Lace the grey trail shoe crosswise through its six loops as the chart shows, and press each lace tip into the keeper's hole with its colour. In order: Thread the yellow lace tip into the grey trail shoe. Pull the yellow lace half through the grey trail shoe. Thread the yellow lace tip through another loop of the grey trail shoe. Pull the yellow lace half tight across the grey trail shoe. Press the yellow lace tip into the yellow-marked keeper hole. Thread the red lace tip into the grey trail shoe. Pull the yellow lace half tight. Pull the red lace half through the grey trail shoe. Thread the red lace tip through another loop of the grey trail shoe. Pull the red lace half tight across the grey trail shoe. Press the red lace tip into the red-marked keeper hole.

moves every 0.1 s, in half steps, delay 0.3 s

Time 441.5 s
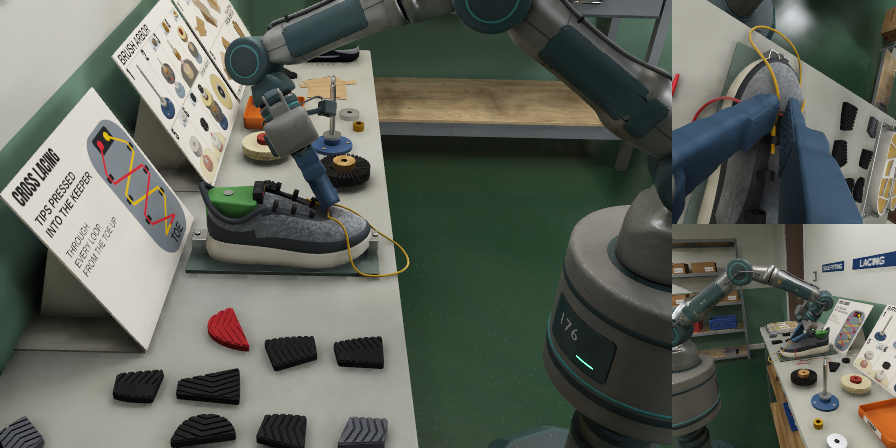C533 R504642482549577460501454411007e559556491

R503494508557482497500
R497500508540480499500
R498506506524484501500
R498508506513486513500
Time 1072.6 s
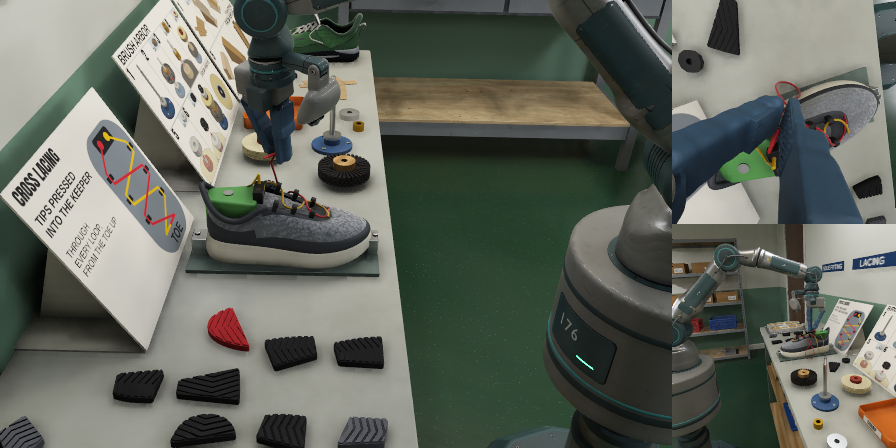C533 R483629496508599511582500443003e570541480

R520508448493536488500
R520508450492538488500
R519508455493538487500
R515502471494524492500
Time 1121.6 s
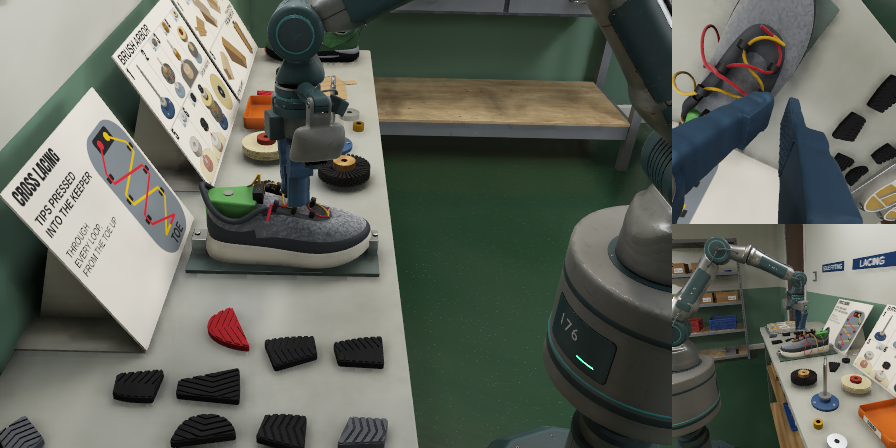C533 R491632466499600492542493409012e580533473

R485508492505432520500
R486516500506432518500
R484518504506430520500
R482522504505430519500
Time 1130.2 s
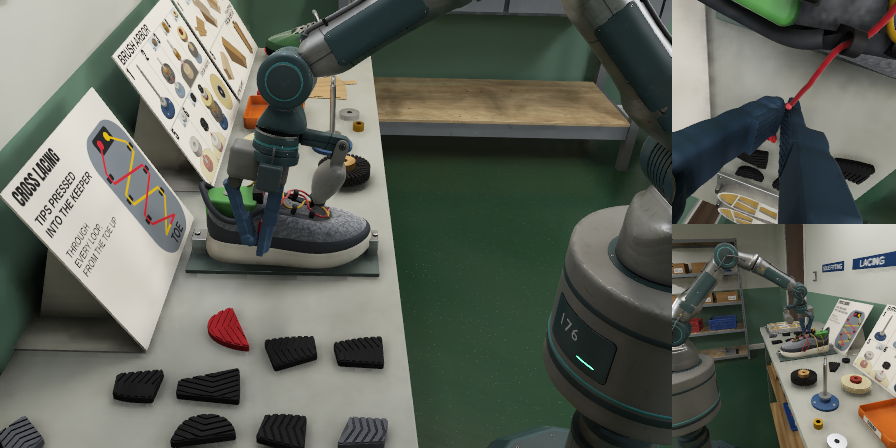C533 R477645452483597481599517497002e573539470

hold
R504482488504504496500
R504466476506508492500
R504458468508508490500
R505458472508508490500
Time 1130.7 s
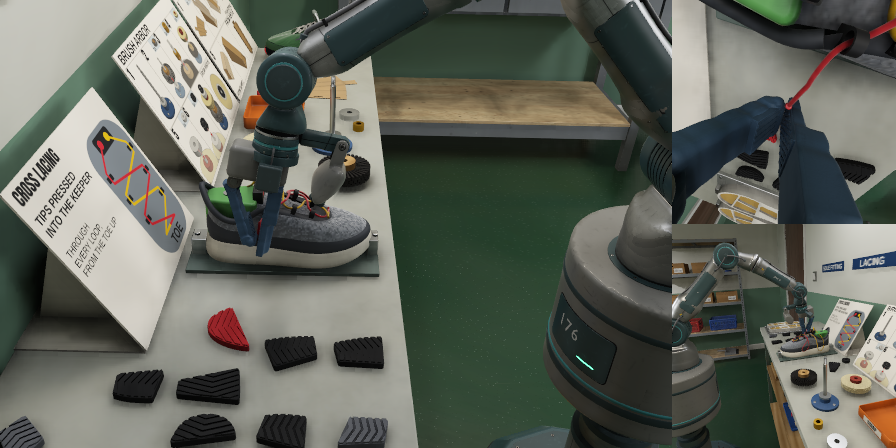C533 R477645452483597481598517497002e573539470

R505458476507508490500
R505456480505506492500
R505454486
R503452490
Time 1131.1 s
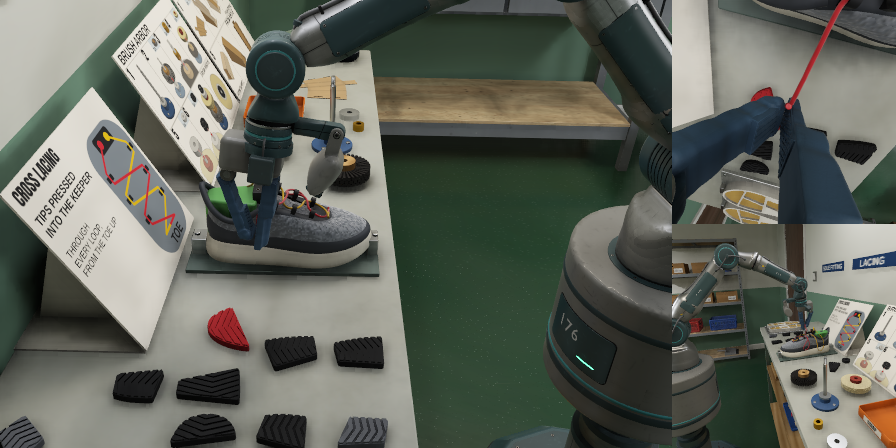C533 R477637447488599487599511492002e573539466

R502448496500500500500
R502450498
R502450498
R502452498
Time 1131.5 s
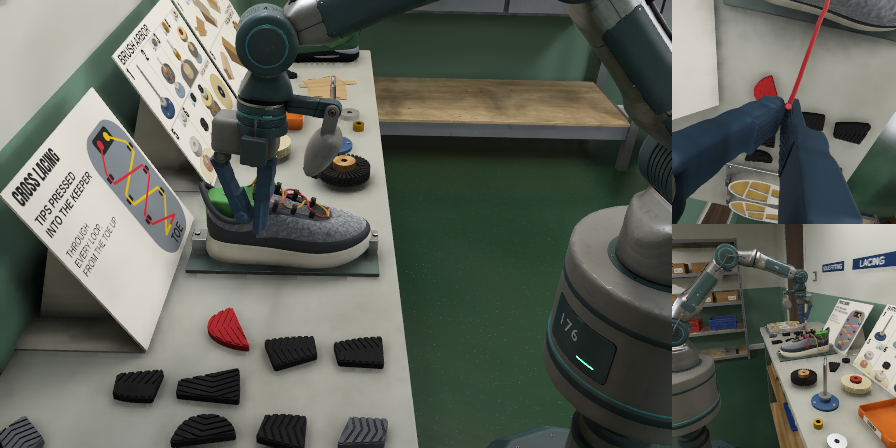C533 R478628444492599490599507490002e574538464

R504468500
hold
hold
hold
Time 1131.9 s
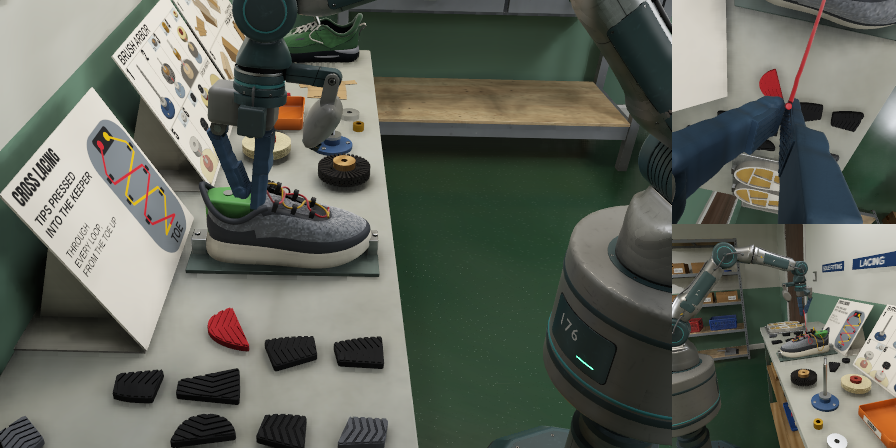C533 R477618443492599490599507490002e576537464

hold
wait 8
R502488498
R502478496
R501474494
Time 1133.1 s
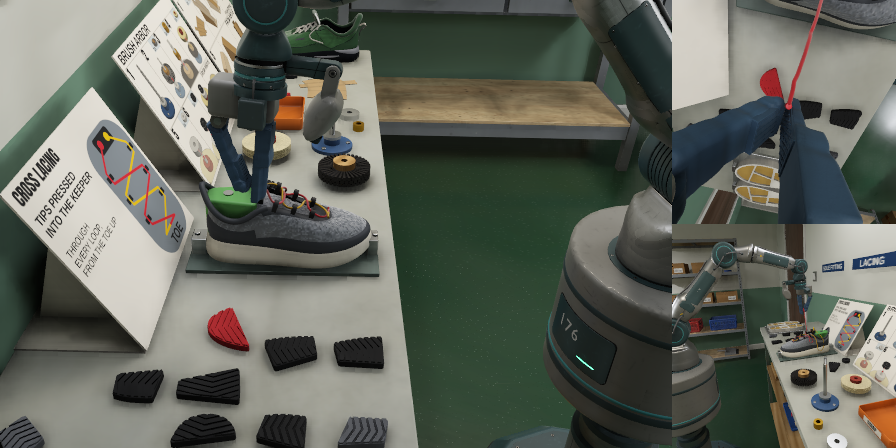C533 R478616443492599490599507490002e576537464

R501474494
R501476494
R501476494
R499476494
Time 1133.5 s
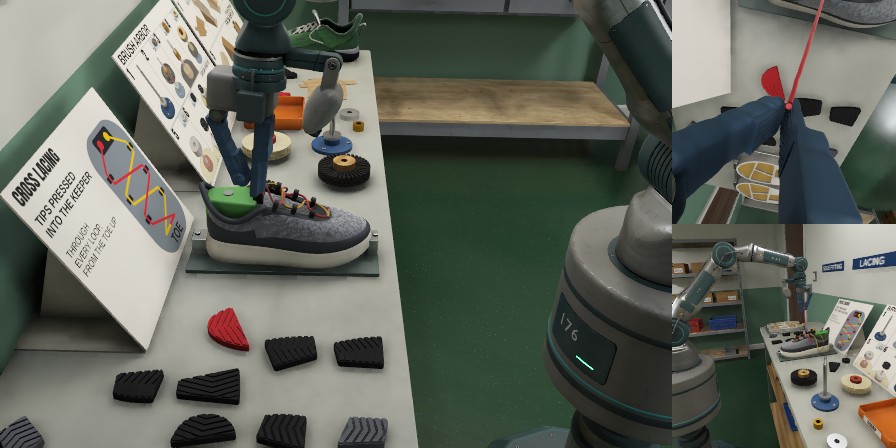C533 R477613443492599490599507490002e576537464

R502478496
R502484496
hold
hold
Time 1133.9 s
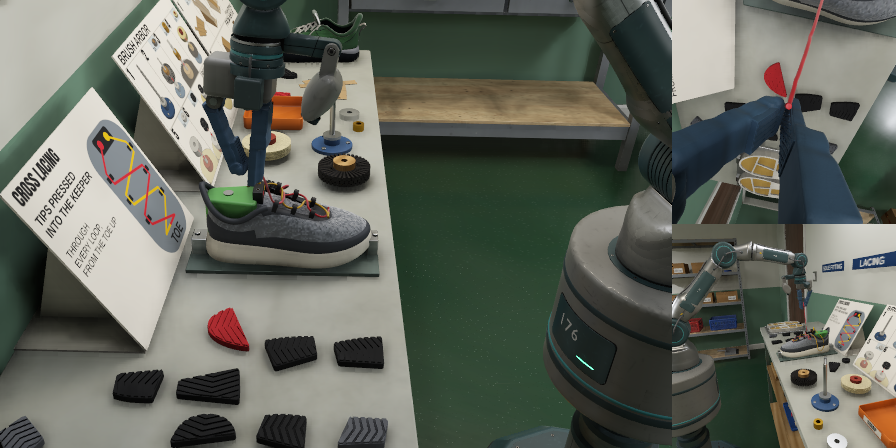C533 R477609442492599490599507490002e576537464

hold
hold
hold
hold
hold
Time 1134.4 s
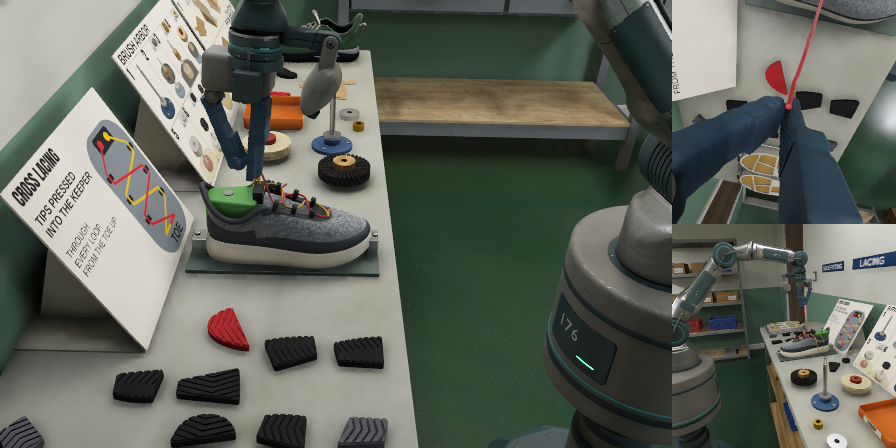C533 R477607441492599490599507490002e576537463

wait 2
R502492498
R502484496
R501482494
R501482492
R501482492
R501482494
R501482494
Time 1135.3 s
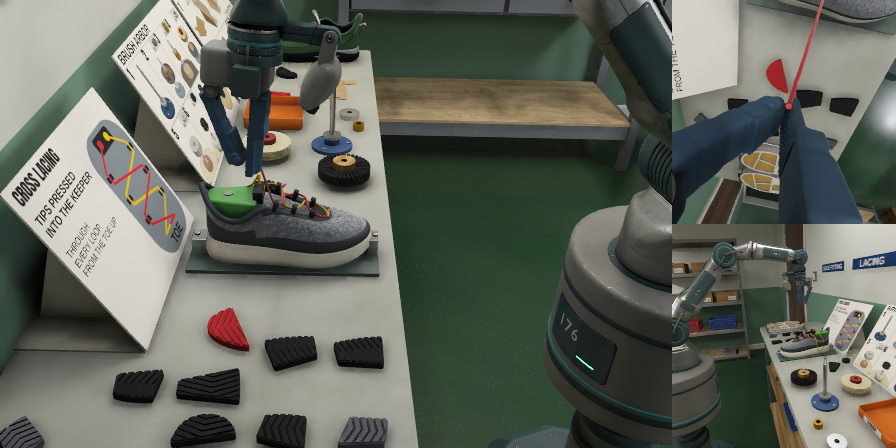C533 R477605441492599490599507490002e576537463

R501482494
R502488496
hold
hold
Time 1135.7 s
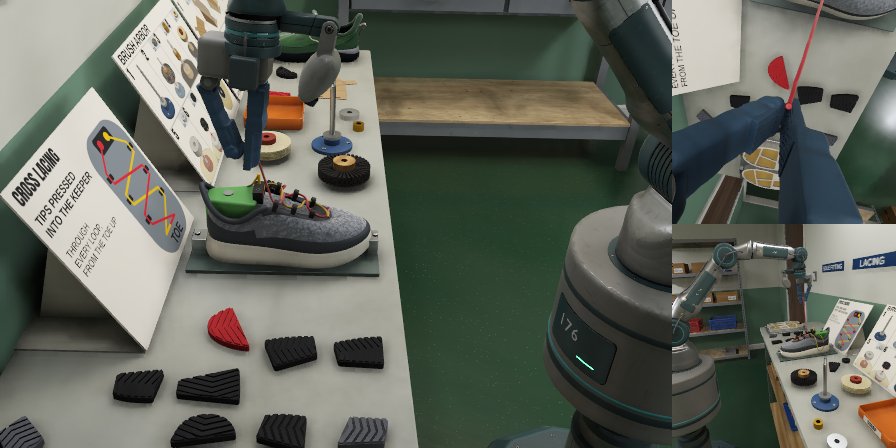C533 R476602439492599490599507490002e575538463

hold
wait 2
R502492498
R501488494
R501486492
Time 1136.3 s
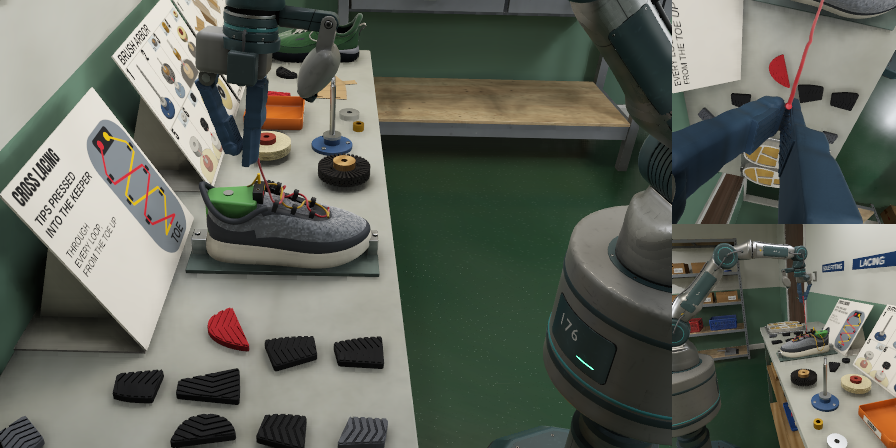C533 R476601439492599490599507490002e575538462

R501486492
R501486494
R501486494
R501486494
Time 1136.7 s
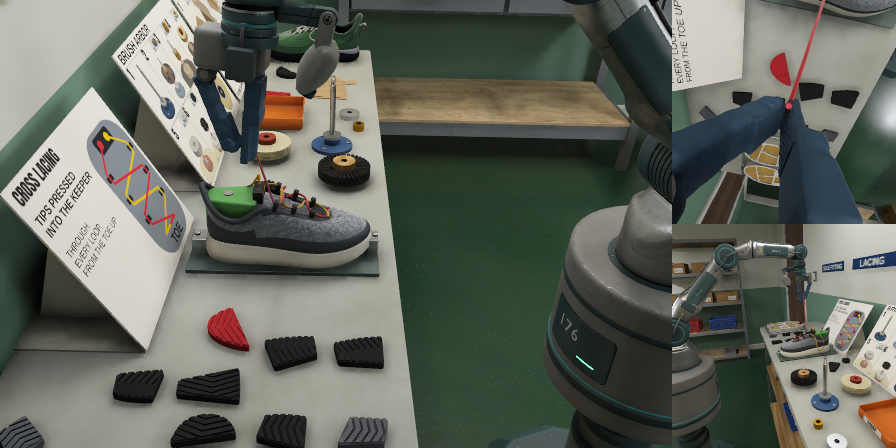C533 R476599438492599490599507490002e575538462

R503486494
R504490496
hold
hold
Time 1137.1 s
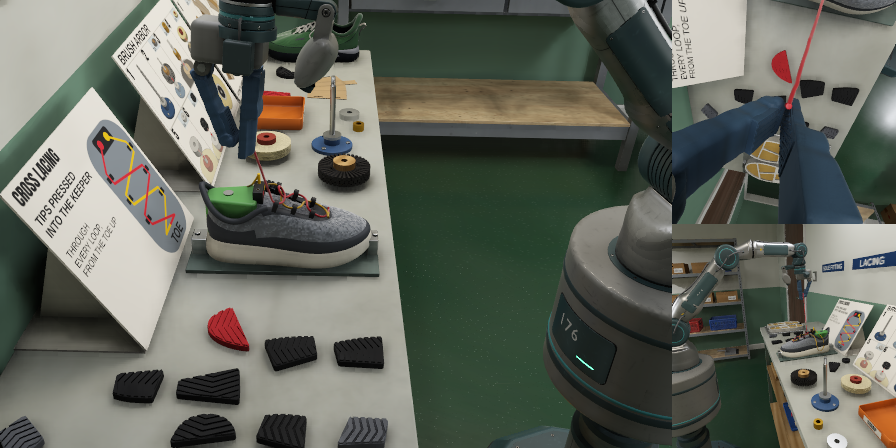C533 R475596436492599490599507490002e574539461

hold
hold
hold
R502494498
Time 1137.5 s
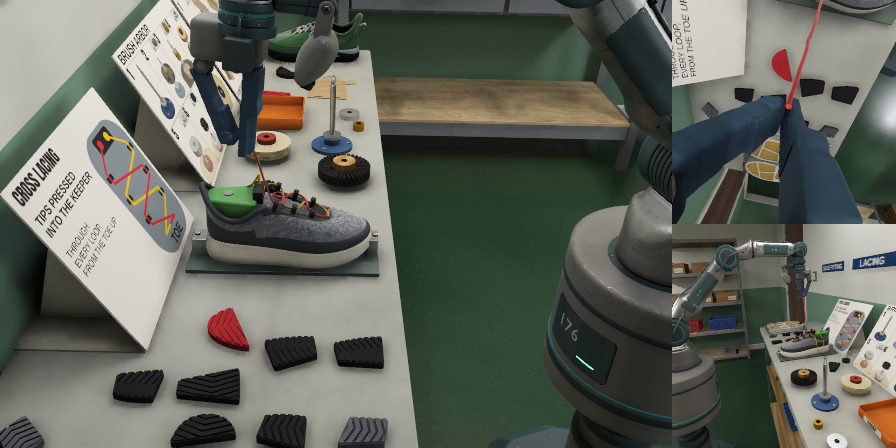C533 R476596436492599490599507490002e574539461

R502490496
R501490494
R502490496
R502490496
R504490496
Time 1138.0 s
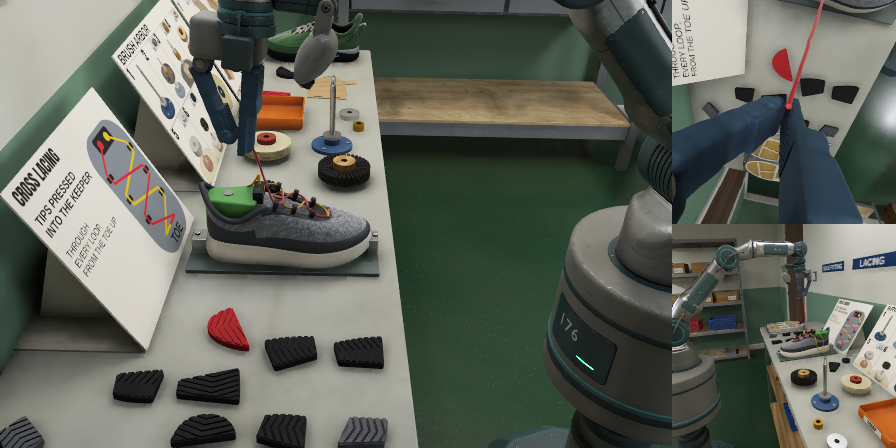C533 R475595436492599490599507490002e573540461

R502490496
R502490496
R502490496
R502490496
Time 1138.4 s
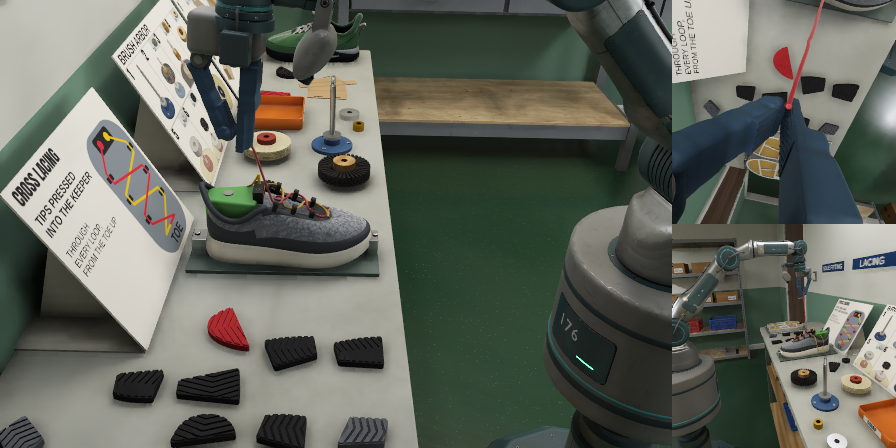C533 R475594435492599490599507490002e573540460

hold
hold
hold
hold
